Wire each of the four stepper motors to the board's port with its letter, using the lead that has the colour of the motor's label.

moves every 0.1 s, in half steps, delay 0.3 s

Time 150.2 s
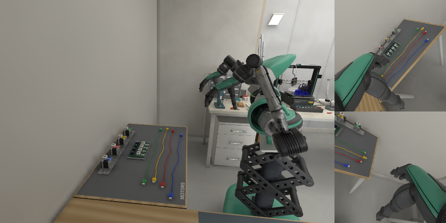C521 R568579552499600500408499540096t515488623i521606624m504606625r487607622l472604602e631548616 L560570448499600501592501460096t515512623i521394624m504394625r487393622l472396602e615592407

hold
Lm500502500
Li498500500m500519499r500511501l500502501
Li496500500m500544485r500542494l502524507
Li495500500m501556462r502564467l506554496
Lm502542456r503552448l507562468
Li498500500m502518468r502525456l504538454
Ll502512463
Lm501501494r500500495l500499483
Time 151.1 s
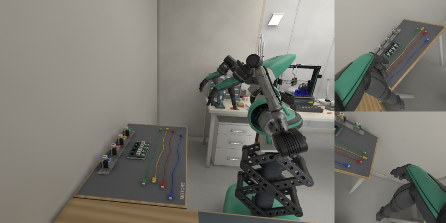C521 R568579552499600500408499540096t515488623i521606624m504606625r487607622l472604602e631548616 L560570448499600501592501460076t515512623i517395624m505447600r488449604l476436606e615592407

Lm500500495r500499495l501500494
Rm500498500 Ll500500498
Ri498500500m500481499r500489501l500498501
Ri496500500m500456485r500458494l502476507
Ri495500500m502444462r502436467l506446496
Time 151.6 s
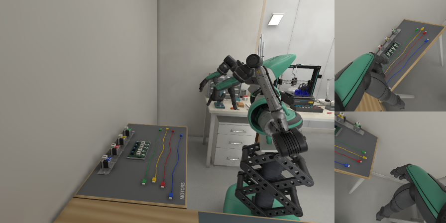C521 R568579552499600500408499540096t515488623i521606624m504606625r487607622l472604602e631548616 L560570448499600501592501460072t515512623i516395624m506456575r490460568l479461560e615592407

Rm502458456r503448447l507438468
Ri498500500m502481468r502475456l504462454
Rr501496479l502488462
Rm500499494r500500495l500500484
Rm500500495r500501495l501500494
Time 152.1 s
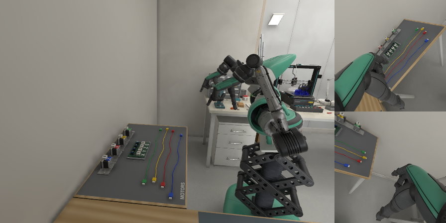C521 R568579552499600500408499540072t515488623i516604624m506545586r490540581l478542587e631548616 L560570448499600501592501460072t515512623i516395624m506456574r490460566l478461560e615592407

R502496500 L502496500
R502486500e498494500 L502488500e490496500
R504474499e498486499 L504476499e486488501
R503464497500500502500e501474498 L504464499500500502500e490474500
R503460497e505466497 L504458499e496464499
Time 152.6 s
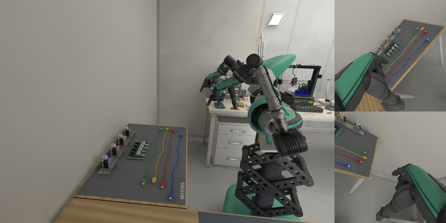C521 R568578552499600500408499540072t515488623i516605624m506543574r490540567l479539560e631548616 L560569448499600501592501460072t515512623i516395624m506456574r490460566l478461560e615592407

R502448500e509458494 L502450500e496454499
R502444501e508458492 L502444500500500500500e490450502
R500450500e508460492 L500450500e492454502
R500460500e507462494 L500458500e501460498
R500462500e507460496 L500462500e507458496
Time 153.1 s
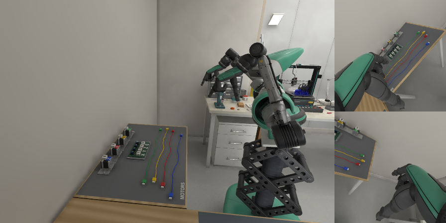C521 R569567552498600500408498540072t515488623i516605624m506543574r490540567l479539559e632540615 L561558448499600501592502460072t515512623i516395624m506456574r490460566l478461560e612584407

R500456500e509456496 L500456502e507452496
R500454500e511454493 L500454502e507450496
R500458500e509458496 L500456500e507454496
R500460502e507460496 L498458500e505456497
R498456500e507458496 L498456500e505454497
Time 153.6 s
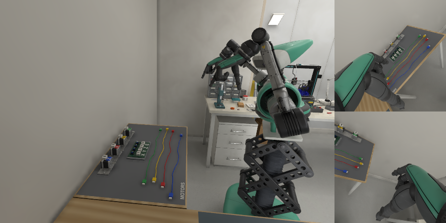C521 R569555551498600500408498540072t515488623i516605624m506543574r490540567l479539559e634529614 L561546448498600501592502460072t515512623i516395624m506456574r490460566l478461560e612572407

R498454500e509456494 L500456500e507452496
R500458500e507460494 L500458500e505456497
R500460502e505462497 L500458500e502458500
R500458502e505460497 L499456502e504454499
R498456500e507456494 L499454502e506452499
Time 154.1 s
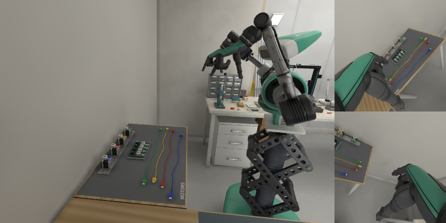C521 R569543552498600500408498540072t515488623i516605624m506543574r490540567l479539559e636518612 L561535448499600501592502460072t515512623i516394624m506456574r490460566l478461560e613559406

R500458500e505460495 L498460500e504456499
R500462500e503462497 L500462500e504460499
R500460500e503460497 L500460500e504456499
R498458500e503458497 L500456500e502454500
R499458502e503460497 L499458502500500498500e502454500
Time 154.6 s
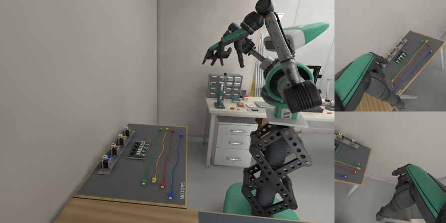C521 R569532552498600500408498540072t515488623i516605624m506543574r490540567l479539559e638508611 L560524448499600501592502460072t515512623i516394624m506456574r490460566l478461560e614548405

R499462502e501464498 L499462502e502458500
R499472502500500498500e500468500 L499472502e502468500
R500482500e498476500 L498480500e502482500
Le500492500
R500500500
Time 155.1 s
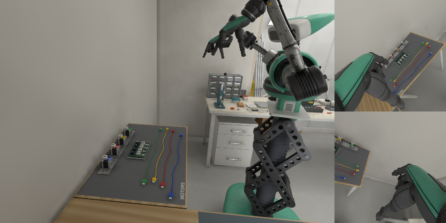C521 R568522552498600500408498540072t515488623i516605624m506543574r490540567l479539559e639498610 L560513448499600500592501460072t515512623i516395624m506456574r490460566l478461560e614536405

hold
hold
hold
hold
R501498496498500500500
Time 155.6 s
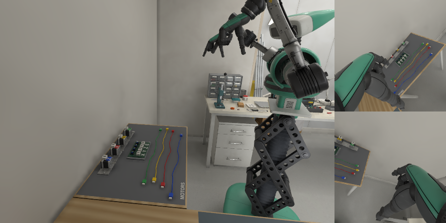C521 R568521552499600500408499540072t515488623i516605624m506543574r490540567l479539559e639495610 L560512448499600501592501460072t515512623i516394624m506456574r490460566l478461560e615534405

R498504490494498499500
R497512480485496499500
R495518468477496499500
R496522456471494499500
R497526443463492499500e490526511
R498526433452492497500e489536515
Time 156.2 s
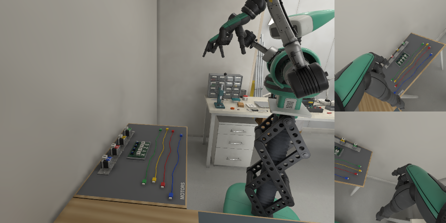C521 R568522550500600495408501538072t515488623i516605624m506543574r490540567l479539559e638496611 L560512448499600501592501460072t515512623i516394624m506456574r490460566l478461560e615534405

R503522423443494493500e487544515
R507516416436496490500e485556516
R512506411427496488500e488560517
R516494412418498482500e490568519
R520476417411502478500e492572516
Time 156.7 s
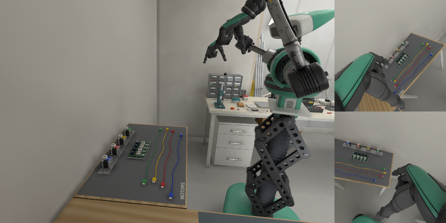C521 R568529533504591460406517529072t515488623i516605624m506543574r490540567l479539559e635505614 L560512448499600501592501460072t515512623i516394624m506456574r490460566l478461560e615534405

R518458428405504471500e496582517
R515440443400506466500e499582515
R509428467396510459500e506586515
R501416494391512454500e511592514
R489416525387512448500e517600510
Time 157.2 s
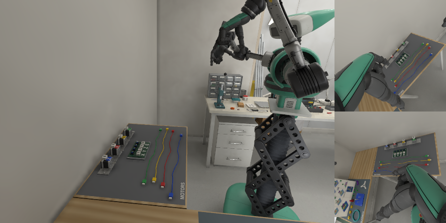C521 R572523509516539409412546505072t515488623i516605624m506543574r490540567l479539559e632522618 L560512448499600501592501460072t515512623i516394624m506456574r490460566l478461560e615534405

R476422555384512445500
R463436587383512441500
R453460614382514437500
R443490635380514434500
R441526650380514434500
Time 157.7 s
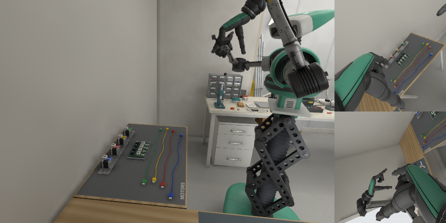C521 R571499510502443418435561456072t515488623i516605624m506543574r490540566l479539559e635545620 L560512448499600501592501460072t515512623i516395624m506456574r490460566l478461560e615534405

R443566659382518433500e549596480
R449604660384522435500e556584483
R462638655386524436500e559576480
R483664644391528439500e562572475
R506682628398534442500e564566475
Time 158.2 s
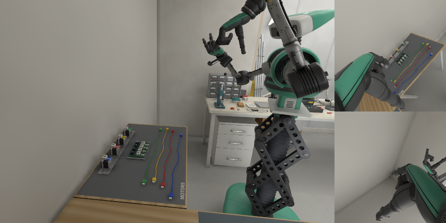C521 R556496543454411497453527416072t515488623i516605624m506543574r490540566l479539559e646569619 L560512448499600501592501460072t515512623i516394624m506456574r490460566l478461560e615534405

R528692609405538444500e562558475
R550694589411540447500e564550475
R568692579418542449500e565544479
R583682575425548452500e566534482
R598668578432554456500e566524491
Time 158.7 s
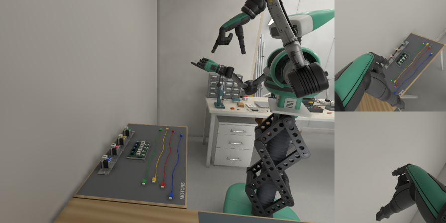C521 R551543586432490573431475433072t515488623i516605624m506543574r490540566l479539559e662586614 L560512448499600501592501460072t515512623i516394624m506456574r490460566l478461560e615534405

R607648580438558463500e565514497
R611628579448560471500e563508504
R607604571458560477500e555502508
R597580561469554481500e545498508
R583558548476546485500e537496508
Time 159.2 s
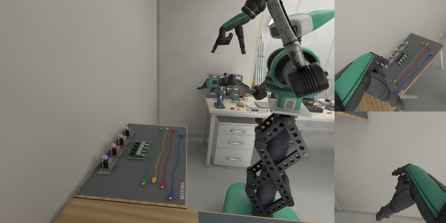C521 R574591607476561575403480486072t515488623i516605624m506543574r490540566l479539559e680594611 L560512448499600501592501460072t515512623i516395624m506456574r490460566l478461560e615534405

R568542537483538488500e528496506
R550528527490528492500e519496504
R530516515495518495500e511496504
R514508507497508497500e504498501
R505502503
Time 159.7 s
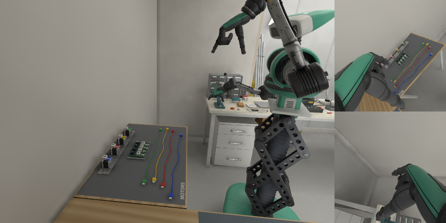C521 R597611620514580558404495529072t515488623i516605624m506543574r490540566l479539559e692593613 L560512448499600501592501460072t515512623i516394624m506456574r490460566l478461560e615534405

hold
hold
hold
B502502501
B506507504
B512513509
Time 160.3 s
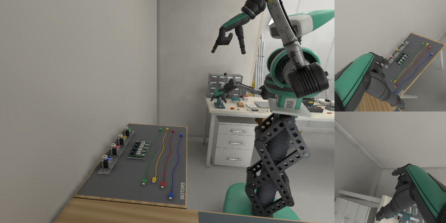C521 R603615623523582553408500539072t515488623i516605624m506543574r490540566l479539559e694593614 L560512448499600501592501460072t515512623i516395624m506456574r490460566l478461560e615534405

B519520513
B525527517
B530534520
B534538524
B538542527
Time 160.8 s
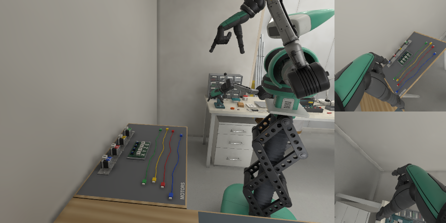C521 R593615618521582553407500537072t515488623i516605624m506543574r490540566l479539559e686593612 L555511442499600500593501463072t515512623i516394624m506456574r490460566l478461560e611534401

B541546529
B543549530
B545550531
B545551532
B545551532
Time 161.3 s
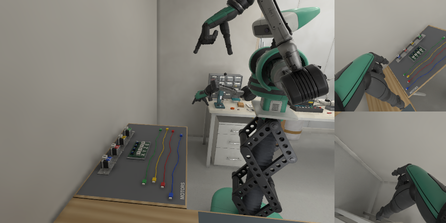C521 R558615597516582555404500528072t515488623i516605624m506543574r490540566l479539559e653593600 L536512419499600500596501471072t515512623i516394624m506456574r490460566l478461560e597534384

B543549531
B542546529
B538543527
B535539524
B530533521
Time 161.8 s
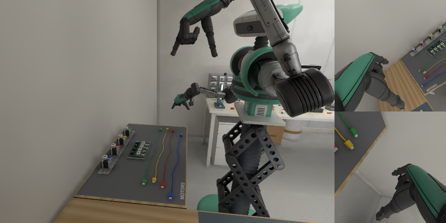C521 R519615568510582557401500517072t515488623i516605624m506543574r490540566l479539559e613593582 L517512388499600501598501483072t515512623i516394624m506456574r490460566l478461560e582534361

B525527517
B519521513
B513514509
B507507505
hold
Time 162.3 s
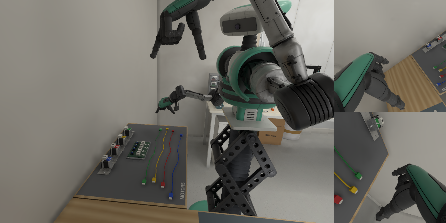C521 R495615546506582557400500510072t515488623i516605624m506543574r490540566l479539559e584593566 L506512367499600501599501490072t515512623i516394624m506456574r490460566l478461560e573534343

hold
hold
hold
hold
hold
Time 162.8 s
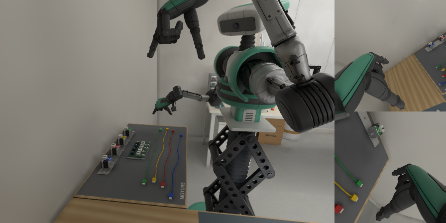C521 R490615542505582557400500508072t515488623i516605624m506543574r490540566l479539559e579593562 L505512363499600500600501491072t515512623i516395624m506456574r490460566l478461560e571534339

hold
hold
L501502504
R500504500t500506501i500495501 L496518511498500500500t500494501i500505501
R500508500502500500500t500511501i500489501 L490540521494500501500t500489501i500511501
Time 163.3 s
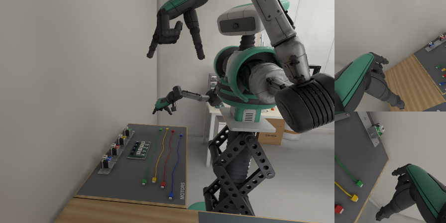C521 R490615542505582557400500508072t515488623i516605624m506543574r490540566l479539559e579593562 L505512363499600500600501491072t515512623i516394624m506456574r490460566l478461560e571534339

R500512500504500499500t500511501i500489501 L485560530492500500500t500489501i500511501
R500512500t500511500i499488496 L481574540488500501500t500489500i499512496
R500514498504500499500t500511494i499487487 L478586546486500501500t500489494i499513487
R500516500506500501500t500512486i501486483 L477592551484500502500t500488486i501514483
R500516500506500501500t500511483i501489487 L477594551482500500500t500489483i501511487
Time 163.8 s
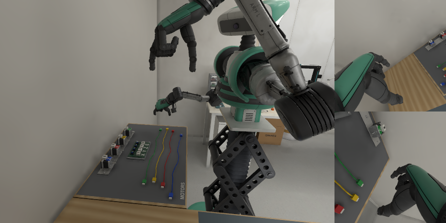C521 R490616542505581559400500508055t515499624i516594625m506543574r490540566l479539559e579593562 L502521367499600496600501492055t515501624i516406625m506456574r490460566l478461560e572538340

R500518498506500501500t501508487i502490494 L477594553478500501500t501491487i502510494
R500520498508500498500t501511494i501490499 L477594553478500503500t501489494i501510499
R500522498510500498500t501511498i501495500 L477594553478500503500t501489498i501505500
R500520500510500500500t501511500i500495500 L477594551476500504500t501490500i500505500
R500520500510498500500t500499500i500499499 L475594551474500502500t500501500i500501499l501500499
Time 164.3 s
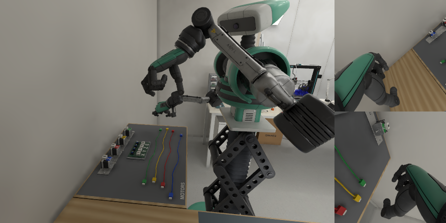C521 R490621542505578563400500508027t516516607i517573608m506543574r490540566l479539559e579594561 L496545380498598478600500492027t516484607i517427608m506456574r490460566l478461560e574545340

R500522500510498500500t500498499i501496498m500500499r500501498l500500499 L473594552476500502500t500502499i501504498m500501499r500500498l501500498
R500522498510500500500t500497500i500497500m500500501r500501500l500500501 L475596551476500502500t500503500i500503500m500501500r500500499l501500500e418396517
R500520498508500500500t500503500m500500501l500500501 L477596551474500504500t500497500m500500501e390394540
R500520500508500500500i500499501r500500501l500500501 L477596553474500504500i500501501r500500501l500500501e364408569
R500520500510500498500t501505500 L476596553476500504500t500495500e353420598
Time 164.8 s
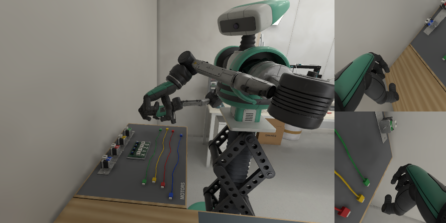C521 R490626542505572569400500507017t517523607i517568607m506543574r490540566l479539559e579594559 L490568391497591459600499492017t517477607i517432607m506456574r490460566l479461559e566532340

R500522500508500498500t500502499i500497499m500500499r500500499l500500499 L476598553476500502500t500498499i500503499m500500499e354448621
R500518500508500500500t500501500i500499500m500501500 L475596549476500504500t501495498i501506498m500500497r500500497l500500498
R500516500506500501500t500501499i500498499 L478598548478502503500t500500499i500501500m500501500r500499500l501500500
R500514498506500499500t500501500i500501500 L485580534484502502500t500500501i499498501m500500501l500500501e423524602
R500514498506500499500l501500501 L495542515i499496501r500500501l500500501e463506560
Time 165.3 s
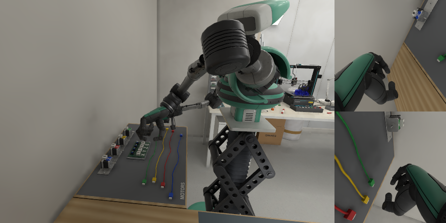C521 R490631542506566575400500508011t517528606i518565607m506543574r490541566l478539559e578595557 L484595405496578437600499493011t517472606i518436607m506456574r490460566l479461560e532510360

Rr500500501 L499510502e490496521
hold
hold
hold
hold
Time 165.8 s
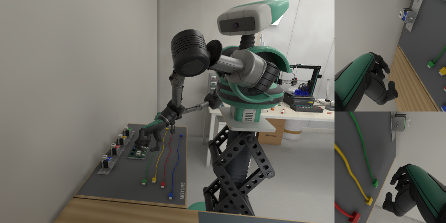C521 R490634542506562578400500508011t517529606i518565607m506544574r490541566l479539560e577596556 L481609410495571430600500492011t517472607i517435608m506457574r490460566l478461560e515514381

hold
hold
L503500495500500498500
L505502486498500492500
L509504477497502486500
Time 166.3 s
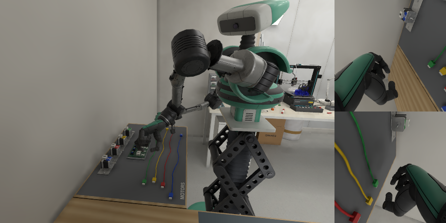C521 R490634542506562578400500508011t517529606i518565607m506544574r490541567l479539560e577596556 L481609410495572430600500492011t517472607i517434608m506457574r490460566l478461560e515513381

L512504471495502481500
L516506465496502474500
L521508460499502469500
L527510459502504467500
L532512460505508462500
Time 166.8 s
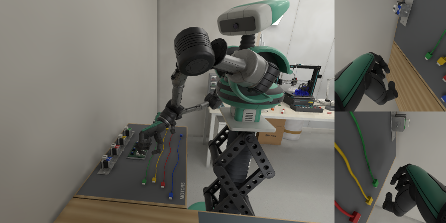C521 R490634542506562578400500508011t517529606i518565607m506544574r490541567l479539560e577596556 L483609405502570429599488491011t517472607i517434608m506457574r490460566l478461560e517512378

L536512463509510459500
L542514468515514459500
L542514478523518460500
L542514488530522462500
L536512498536524469500
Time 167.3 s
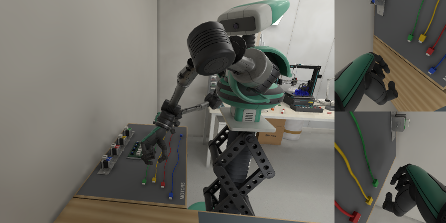C521 R490634542506562578400500508011t517529606i518565607m506544574r490541567l479539560e577596556 L492612395520569431589458484011t517472607i517434608m506457574r490460566l478461560e525510367

L530512505542528478500
L520510506544532488500
L510510498537532501500
L497516480526526512500
L491526461508520517500
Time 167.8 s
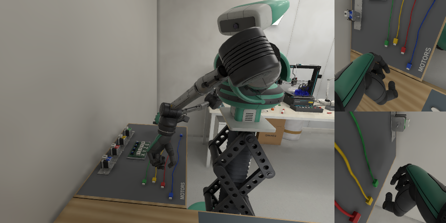C521 R490634542506562578400500508011t517529606i518565607m506544574r490541567l479539560e577596556 L501616394527581449568446450011t517472607i517434608m506457574r490460566l478461560e542514351

L489536443490516519500
L488542433474510521500e570600490
L489544437466504520500e558610503
L488542449463500519500e544608514
L484536469463498519500e533608525
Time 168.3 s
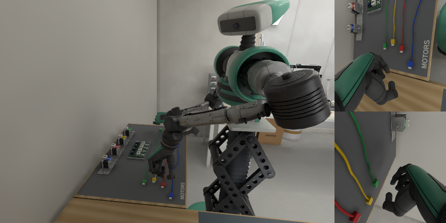C521 R490634542506562578400500508011t517529606i518565607m506544574r490541567l479539560e577596556 L499623385507588453561459432011t517472607i517434608m506457574r490460566l478461560e564532340

L481530490465498518500e523610536
L478520511467496518500e513608546
L476510528472494519500e502598553
L473500541474490522500e491590560
L471496552481484525500
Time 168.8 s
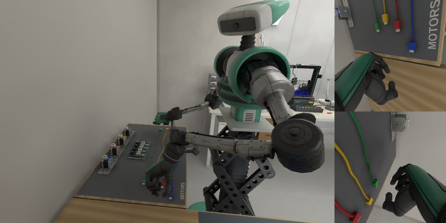C521 R490634542506562578400500508011t517529606i518565607m506544574r490541567l479539560e577596556 L495633376495570429568451446011t517472607i517434608m506457574r490460566l478461560e575560345

L470490563488478529500
L471482568493474532500e471564568
L474478572500474533500e467552567
L474476572503474532500e464542564
L477476567505474532500e465534560
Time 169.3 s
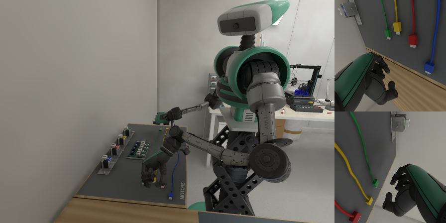C521 R490634542506562578400500508011t517529606i518565607m506544574r490541567l479539560e577596556 L487632389492556418585460465011t517472607i517434608m506457574r490460566l478461560e573584361

L480476562507476531500e467526553
L484476555509480529500e474518545
L488478546508484525500e478512536
L491482533506490517500
L493488522503494512500
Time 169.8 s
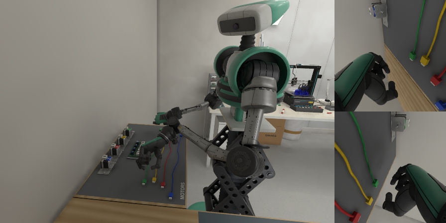C521 R490634542506562578400500508011t517529606i518565607m506544574r490541567l479539560e577596556 L481625406495558419598487485011t517472607i517434608m506457574r490460566l478461560e564594377

L496494511501496506500
L499498504
L500500500500500500500
hold
hold
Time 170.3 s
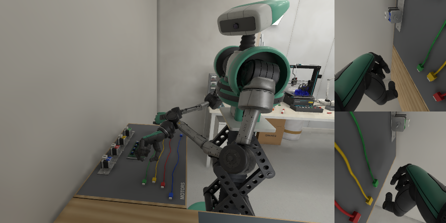C521 R490634542506562578400500508011t517529606i518565607m506544574r490541567l479539560e577596556 L479622413494560420600500492011t517472607i517434608m506457574r490460566l478461560e560597384

R500504500 L501520498
R500510500502500501500 L501540498
R500512498 L500554500
R500510498504500499500 L500556500
R500510498 L500552500
R500508500502500500500 L502540500
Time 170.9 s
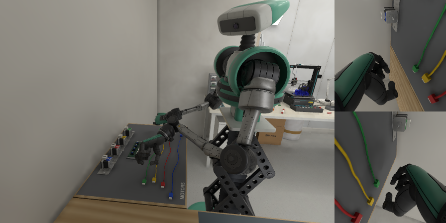C521 R490636542506562578400500508011t517529606i518565607m506544574r490541567l479539560e577596555 L479627413494560420600500492011t517472607i517434608m506457574r490460566l478461560e561597384

R500504500 L502522500
hold
L500500500
hold
R500502500 L498500499
